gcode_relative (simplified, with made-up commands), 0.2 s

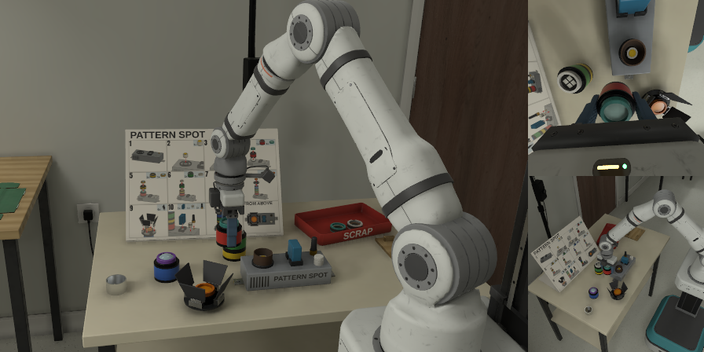R 282 -507 106, 0 0 -100, -1 100 0, 58. Base. Camera 478 619 666, -22 -91 -34, -97 22 4

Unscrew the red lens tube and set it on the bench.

G91 G1 X20.2 Y-9.5 Z-19.9 A0.1 B0.3 C-23.8 S48.5
